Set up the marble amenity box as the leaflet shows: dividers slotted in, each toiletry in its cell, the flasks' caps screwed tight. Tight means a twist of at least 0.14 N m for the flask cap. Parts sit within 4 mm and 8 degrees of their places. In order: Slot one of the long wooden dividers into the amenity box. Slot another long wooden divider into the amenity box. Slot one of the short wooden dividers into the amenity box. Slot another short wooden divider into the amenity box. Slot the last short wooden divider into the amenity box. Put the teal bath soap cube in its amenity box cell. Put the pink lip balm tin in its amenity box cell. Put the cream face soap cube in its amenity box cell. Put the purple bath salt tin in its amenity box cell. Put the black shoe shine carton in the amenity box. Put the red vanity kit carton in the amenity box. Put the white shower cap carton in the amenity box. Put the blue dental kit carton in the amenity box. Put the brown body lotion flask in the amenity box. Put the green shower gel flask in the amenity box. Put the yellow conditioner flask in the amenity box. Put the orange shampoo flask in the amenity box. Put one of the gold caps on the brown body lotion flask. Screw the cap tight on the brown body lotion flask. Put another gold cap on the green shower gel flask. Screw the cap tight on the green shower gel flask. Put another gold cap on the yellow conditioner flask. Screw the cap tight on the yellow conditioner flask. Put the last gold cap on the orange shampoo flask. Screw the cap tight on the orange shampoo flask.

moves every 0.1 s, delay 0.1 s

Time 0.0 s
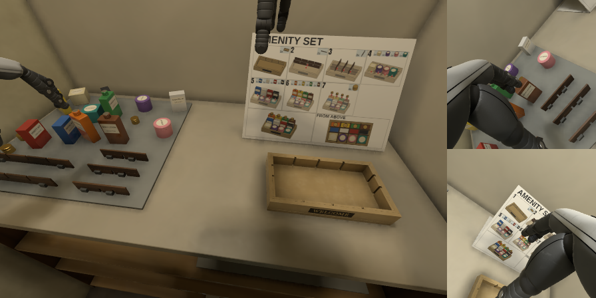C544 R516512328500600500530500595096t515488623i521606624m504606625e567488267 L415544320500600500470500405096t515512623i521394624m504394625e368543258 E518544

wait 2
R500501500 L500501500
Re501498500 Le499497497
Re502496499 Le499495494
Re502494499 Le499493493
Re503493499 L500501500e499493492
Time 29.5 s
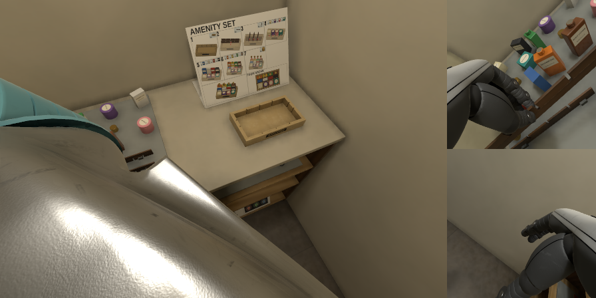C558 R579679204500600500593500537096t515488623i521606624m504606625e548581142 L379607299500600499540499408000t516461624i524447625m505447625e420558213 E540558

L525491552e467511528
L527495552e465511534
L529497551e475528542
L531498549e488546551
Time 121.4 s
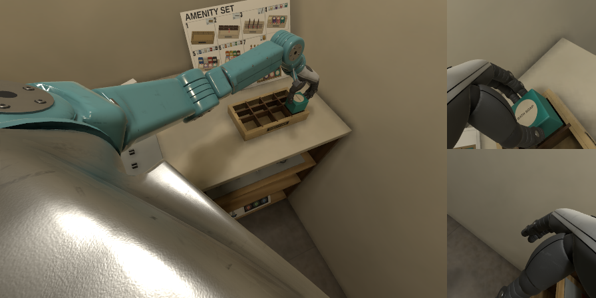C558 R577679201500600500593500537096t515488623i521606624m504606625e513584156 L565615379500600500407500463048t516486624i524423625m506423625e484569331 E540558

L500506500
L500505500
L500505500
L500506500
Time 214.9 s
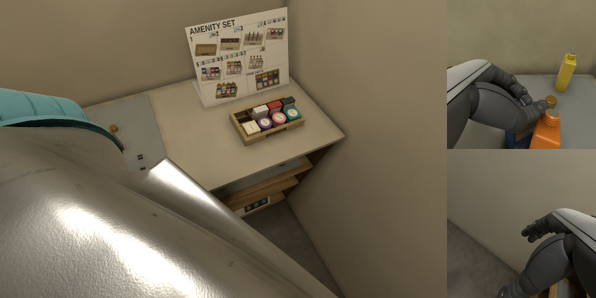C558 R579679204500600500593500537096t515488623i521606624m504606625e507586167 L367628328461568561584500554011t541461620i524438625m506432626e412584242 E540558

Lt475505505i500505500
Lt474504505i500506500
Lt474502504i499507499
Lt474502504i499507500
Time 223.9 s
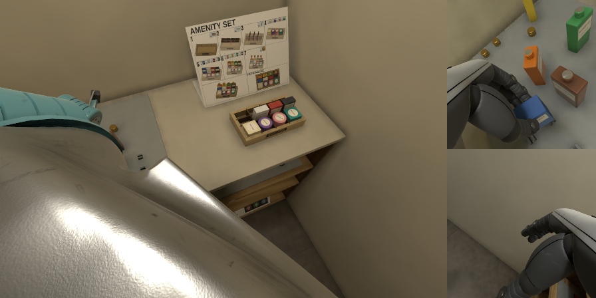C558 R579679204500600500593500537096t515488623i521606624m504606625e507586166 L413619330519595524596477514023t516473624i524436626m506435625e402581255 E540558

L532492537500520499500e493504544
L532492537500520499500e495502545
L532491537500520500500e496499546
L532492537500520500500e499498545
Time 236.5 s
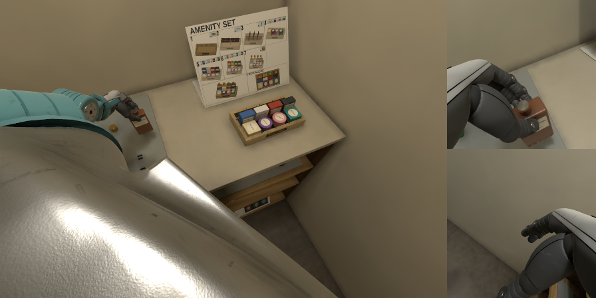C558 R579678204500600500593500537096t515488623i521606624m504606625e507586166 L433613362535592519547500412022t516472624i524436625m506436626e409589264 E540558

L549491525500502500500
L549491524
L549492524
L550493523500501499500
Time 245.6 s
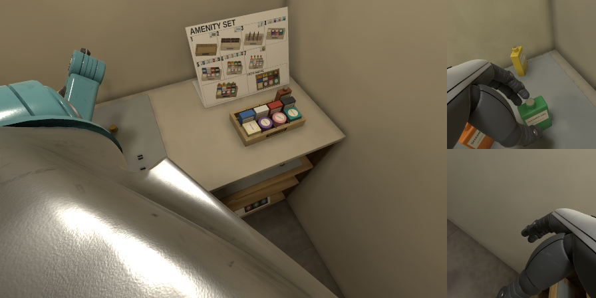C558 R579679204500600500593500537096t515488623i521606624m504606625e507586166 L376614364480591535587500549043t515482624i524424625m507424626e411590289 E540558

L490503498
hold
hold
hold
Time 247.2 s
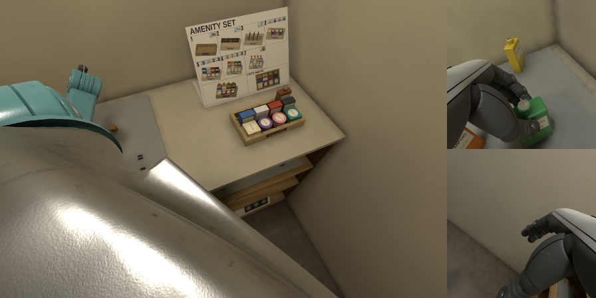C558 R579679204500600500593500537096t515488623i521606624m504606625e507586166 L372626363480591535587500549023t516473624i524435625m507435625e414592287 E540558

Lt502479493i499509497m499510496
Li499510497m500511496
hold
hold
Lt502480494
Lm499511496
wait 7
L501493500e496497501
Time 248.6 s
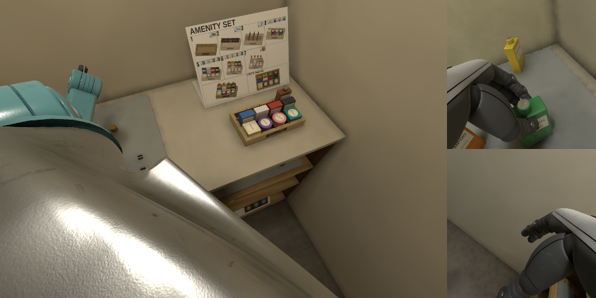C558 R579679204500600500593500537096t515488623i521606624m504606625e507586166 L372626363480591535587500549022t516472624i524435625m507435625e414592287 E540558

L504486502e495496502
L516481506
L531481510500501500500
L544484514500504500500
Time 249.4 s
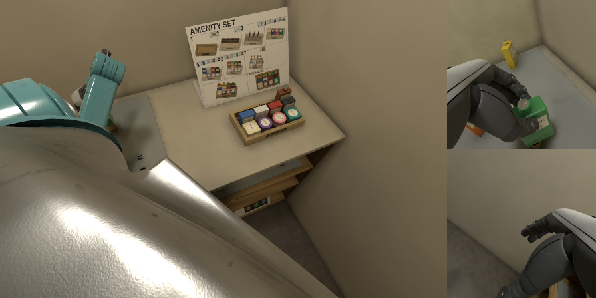C558 R579679204500600500593500537096t515488623i521606624m504606625e507586166 L398616372485591538593500537022t516472624i524435625m507435625e418593294 E540558

L553491518500519500500e508501512
L553491518500519500500e509500513
L553491517500519499500e510499515
L553492516500519499500e511499515
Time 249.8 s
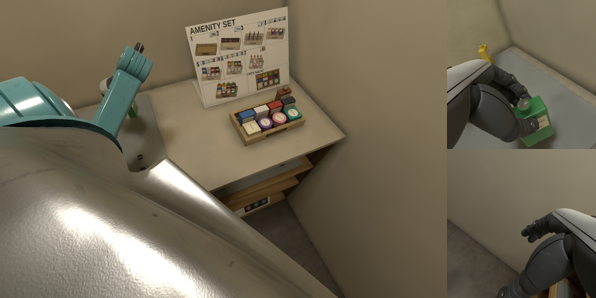C558 R579679204500600500593500537096t515488623i521606624m504606625e507586166 L420612379495591540599501511022t516472624i524435625m507435625e422593300 E540558

L553492515500519499500e512499516
L554493515500519500500e514499516
L555495514500520500500e515499515
L555496512500520499500e516499514
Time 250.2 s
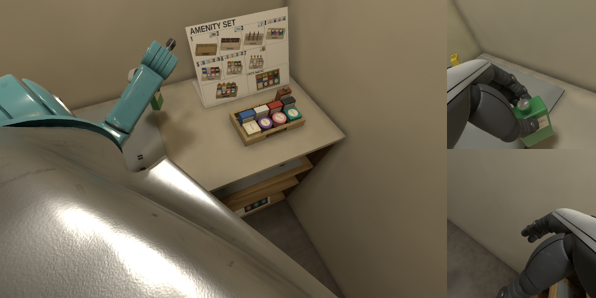C558 R579679204500600500593500537096t515488623i521606624m504606625e507586166 L443609386506591540599501484022t516472624i524435625m507435625e428592307 E540558

L555497510500519499500e518499514
L555498509500519499500e519499513
L556499508500519499500e520499512
L556500507500519499500e521499511
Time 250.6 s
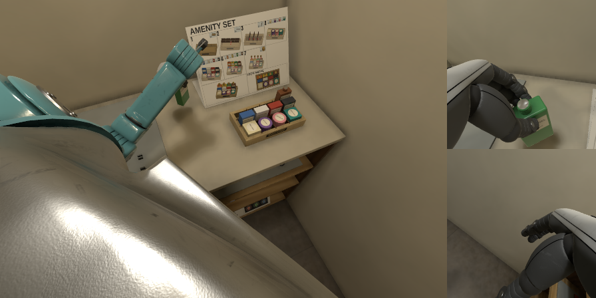C558 R579679204500600500593500537096t515488623i521606624m504606625e507586166 L467608390517592536590500457022t516472624i524435625m507435625e436592313 E540558

L556500506501519500500e521499511
L556502505501519500500
L556503504500519499500
L556503503500520499500
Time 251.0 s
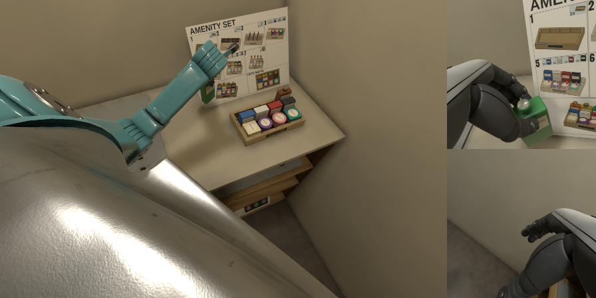C558 R579679204500600500593500537096t515488623i521606624m504606625e507586166 L490609393526591531575501434022t516472624i524435625m507435625e446591317 E540558

L556503502500520499500
L556504502500519499500
L557504502500518499500
L557504502500516499500
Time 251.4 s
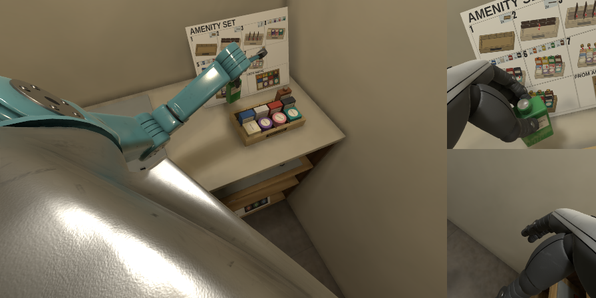C558 R579679204500600500593500537096t515488623i521606624m504606625e507586166 L514610393534591522555500416022t516472624i524435625m507435625e457590321 E540558

L556504503500513499500e533490508
L553505502500508499500e535488507
L547506502501505500500
L532508501
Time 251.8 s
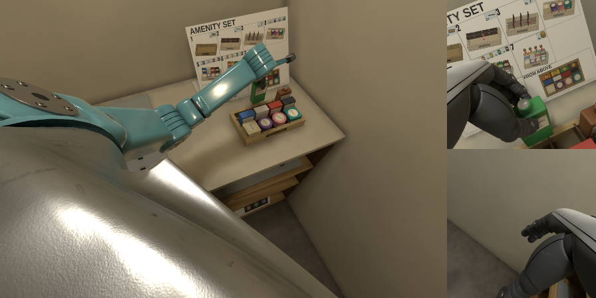C558 R579679204500600500593500537096t515488623i521606624m504606625e507586166 L537612394537591516540500408022t516472624i524435625m507435625e472585323 E540558

L517509500
L506507499
hold
hold
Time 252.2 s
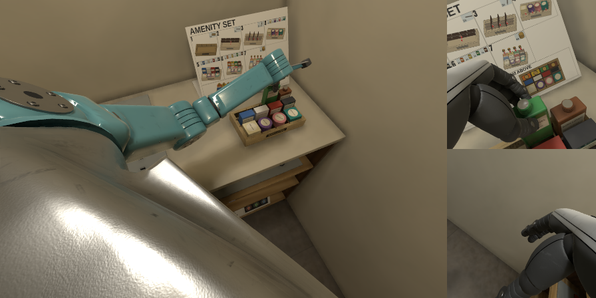C558 R579679204500600500593500537096t515488623i521606624m504606625e507586166 L544615394537591517539501408022t516472624i524435625m507435625e476584323 E540558

L499500500
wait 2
L500500500
L501502500
L501503500499500500500
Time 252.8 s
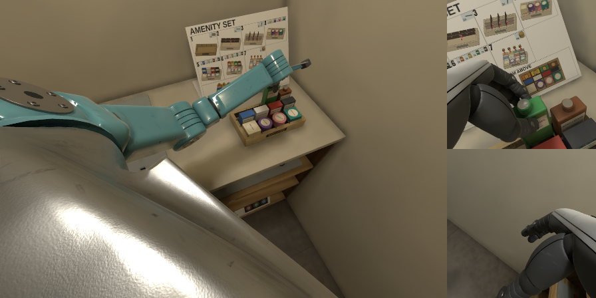C558 R579679204500600500593500537096t515488623i521606624m504606625e507586166 L544616394537591517539501408022t516472624i524435625m507435625e475584323 E540558

L501504499
L501504499
L501505499
L501505499
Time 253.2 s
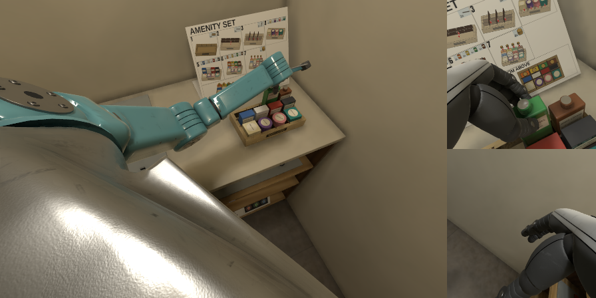C558 R579679204500600500593500537096t515488623i521606624m504606625e507586166 L545617394537591516539500408022t516472624i524435625m507435625e476584322 E540558

L500506499
L500506500
L500505500
L500505500
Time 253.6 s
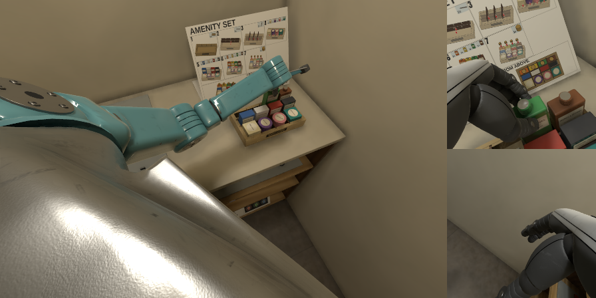C558 R579679204500600500593500537096t515488623i521606624m504606625e507586166 L545620394537591516539500408022t516472624i524435625m507435625e476585322 E540558

L500505500
L500505500
L500505500
L500505500
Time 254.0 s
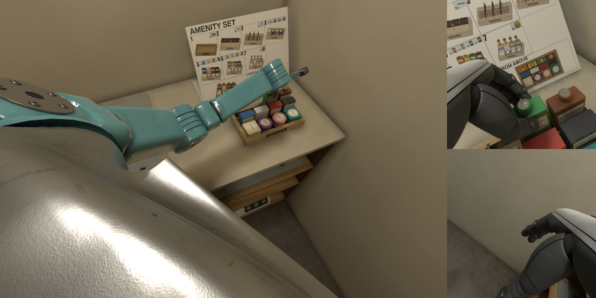C558 R579679204500600500593500537096t515488623i521606624m504606625e507586166 L545622394537591516539500408022t516472624i524435625m507435625e476585321 E540558

L500505500
L500505500
L500505499
L500505499
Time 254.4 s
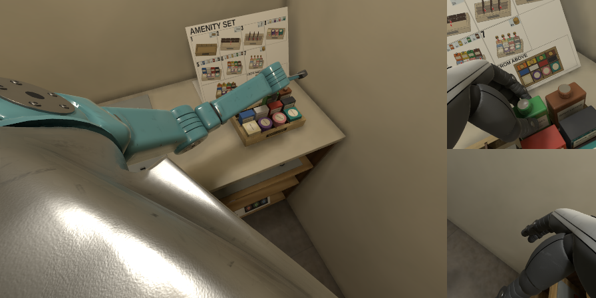C558 R579679204500600500593500537096t515488623i521606624m504606625e507586166 L545624394537591516539500408022t516472624i524435625m507435625e476586321 E540558

L500505500
L500503500
L500502500
hold
hold
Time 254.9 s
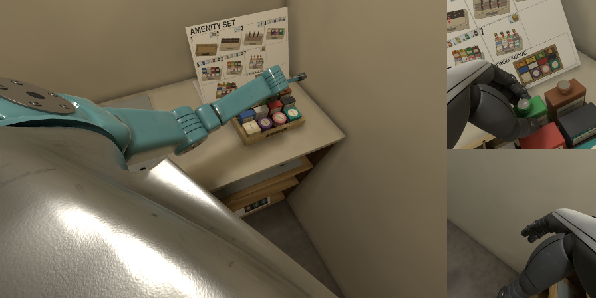C558 R579679204500600500593500537096t515488623i521606624m504606625e507586166 L545626394537591516539500408023t516472624i524435625m507435625e476586321 E540558

L500501500t501490498i499505499m500505498
L500500500t499500500i500501500m500501500
Lt500501500i500499500m500499500
L500498500t500501500i500498500m500498500
L500492500t500501500i500497500m500498500
L499486500t500502500i500497500m500497500
L491482500t500508500i500492500m500492500
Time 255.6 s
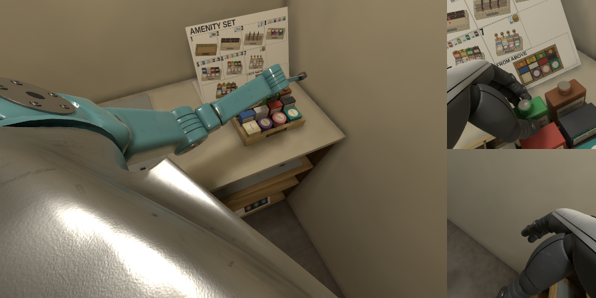C558 R579679204500600500593500537096t515488623i521606624m504606625e507586166 L545624394537591516539500408027t516474624i524432625m507433625e476586321 E540558

L479482499500499501500m500492500
L463489497500497500500t499505500
L452497494499495500500e459512497
L445501494499491499500
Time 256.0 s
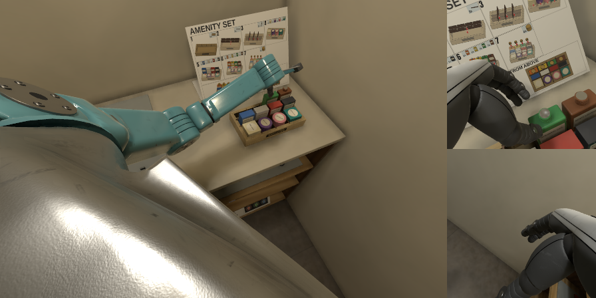C558 R579679204500600500593500537096t515488623i521606624m504606625e507586166 L534618393537591517542500409042t515481624i524425625m507424625e464589320 E540558

L444502494499488499500
L445503494499484499500
L447504494499481498500
L450504494499480498500
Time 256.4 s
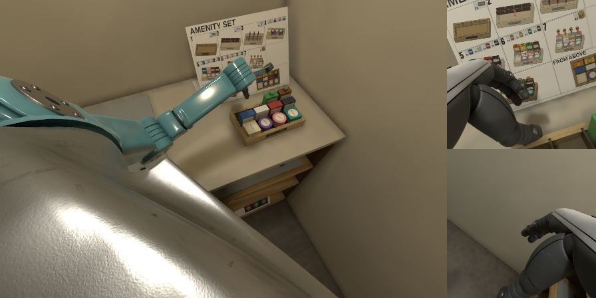C558 R579679204500600500593500537096t515488623i521606624m504606625e507586166 L511618390535591523558498419042t515482624i524425625m507424625e450593315 E540558

L451503494500480499500
L452503495500480498500e480503488
L453503495500480498500e481502489
L453503495500480498500
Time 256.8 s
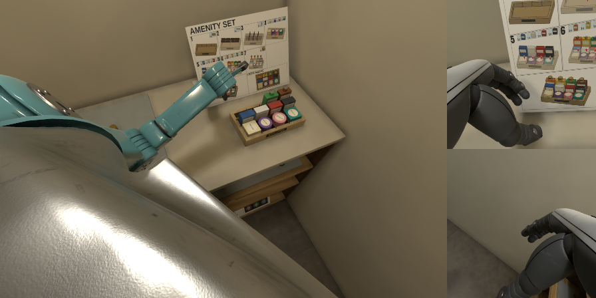C558 R579679204500600500593500537096t515488623i521606624m504606625e507586166 L490620388531590532578495438042t515482624i524425625m507424625e442595310 E540558

L453503494500480499500
L453503494500480499500
L453503494500480498500
L453503494501480498500
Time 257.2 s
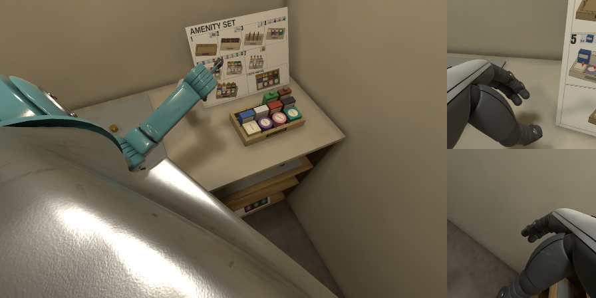C558 R579679204500600500593500537096t515488623i521606624m504606625e507586166 L470621386523589540593493463042t515482624i524425625m507424625e436597304 E540558

L453502493501480499500e487501489
L453502493501480499500e487500491
L454501493501480499500e489500491
L454501492501480499500e491500490
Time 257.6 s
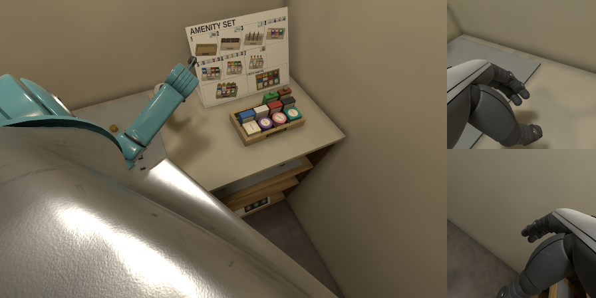C558 R579679204500600500593500537096t515488623i521606624m504606625e507586166 L450621383513588546599490490042t515482624i524425625m507424625e431597299 E540558

L454500491502480499500
L454500490502480499500
L454500489502480499500
L455499489502480499500
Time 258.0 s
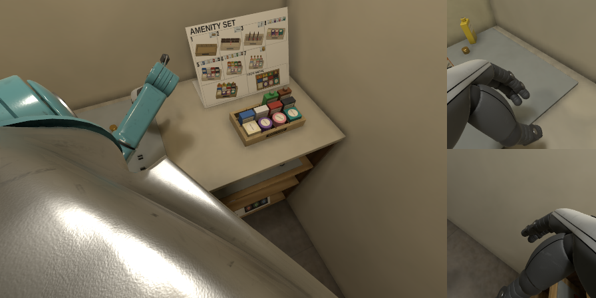C558 R579679204500600500593500537096t515488623i521606624m504606625e507586166 L431622379501586550598488519042t515482624i524425625m507424625e428598295 E540558

L455498488502480499500e492499496
L455498488501480499500e491498497
L455498488502481500500e493498498
L455497487502481500500e495498498
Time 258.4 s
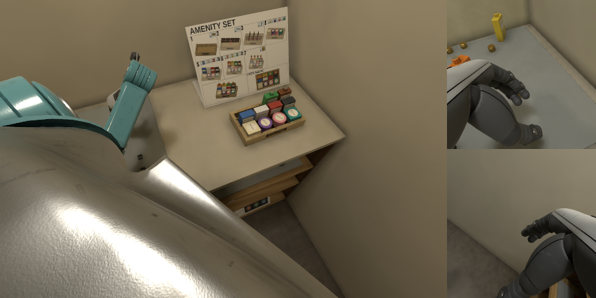C558 R579679204500600500593500537096t515488623i521606624m504606625e507586166 L411621374488585551588485545042t515482624i524425625m507424625e425597293 E540558

L456497486502480500500e495497499
L456496485502480500500e494496501
L456496485502480500500e493496503
L456496485502480500500e493496504
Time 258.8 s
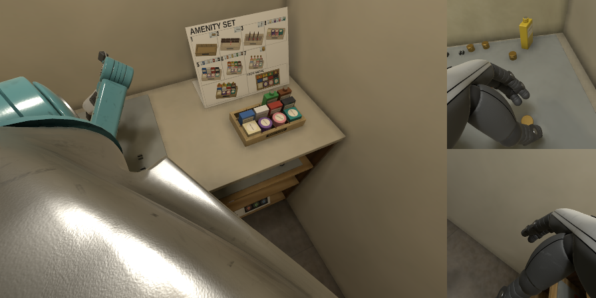C558 R579679204500600500593500537096t515488623i521606624m504606625e507586166 L392619368474584548572483567042t515482624i524425625m507424625e423596293 E540558

L456496486502480500500e493495506
L456496486502480501500e492493508
L456496486502480501500e491492509
L456496486503481501500e495492513
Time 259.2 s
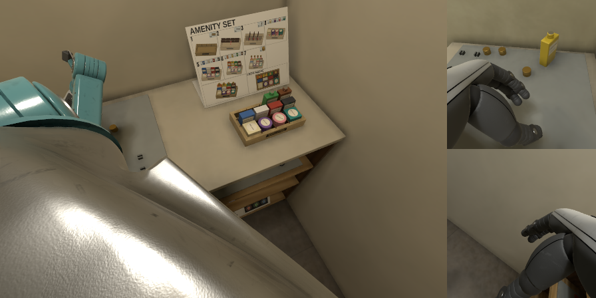C558 R579679204500600500593500537096t515488623i521606624m504606625e507586166 L373618362461582542550481585042t515482624i524425625m507424625e419593296 E540558

L455496486503481501500e503494519
L454496486502481501500e501491523
L452496485501481502500
L449495484501483502500
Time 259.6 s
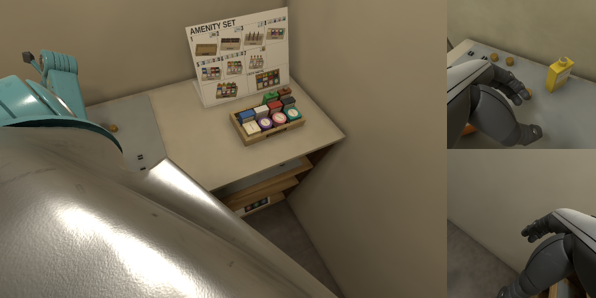C558 R579679204500600500593500537096t515488623i521606624m504606625e507586166 L353616355451581532525478594042t515482624i524425625m507424625e418588304 E540558

L447495483501487502500
L449496483501492501500
L454497485501495501500
L466500489
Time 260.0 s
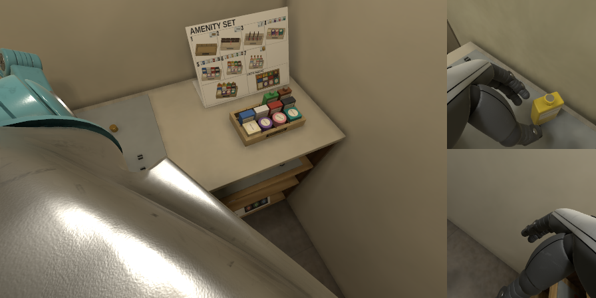C558 R579679204500600500593500537096t515488623i521606624m504606625e507586166 L332614348445580525509476597042t515482624i524425625m507424625e408578309 E540558

L479503494
L491503497
hold
L500500500
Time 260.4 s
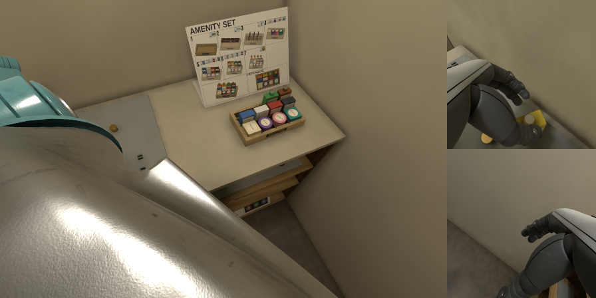C558 R579679204500600500593500537096t515488623i521606624m504606625e507586166 L324615345444579524508476597042t515482624i524425625m507424625e406575309 E540558

hold
hold
L499507501t500493500i499505500m499505500
L499514502
L499521503t500494500i500505500m500505500
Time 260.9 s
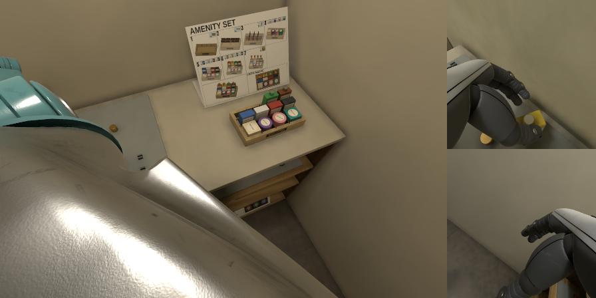C558 R579679204500600500593500537096t515488623i521606624m504606625e507586166 L324617345444579524508476597036t515478625i524427625m506427626e406575310 E540558

L498525504t500495500i500505500m500505500
L499522502t500496500i500505500m500505500
L500515500t500496500i500505500m500505500
L501508500t500501500i500505500m500500499
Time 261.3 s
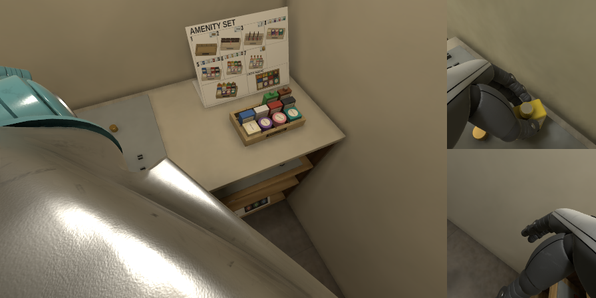C558 R579679204500600500593500537096t515488623i521606624m504606625e507586166 L324626346444579524508477597026t515473625i524433626m506432626e406573312 E540558

Lt500495499i500502500m500503499
Lt501487497i499504499m500506498
Lt502479494i499507497m500509497
Lt502478493i498510497m499511496
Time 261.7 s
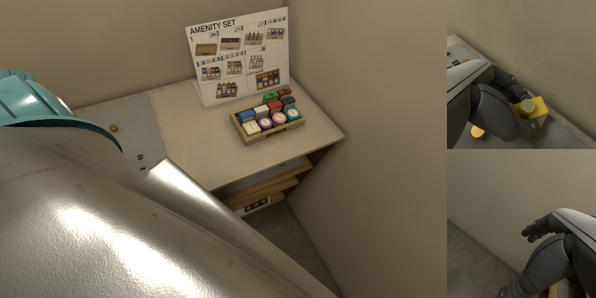C558 R579679204500600500593500537096t515488623i521606624m504606625e507586166 L324627346444579524508476597024t516472625i524435626m507432625e406573312 E540558

hold
hold
Lt503479493
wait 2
Lm500512496
hold
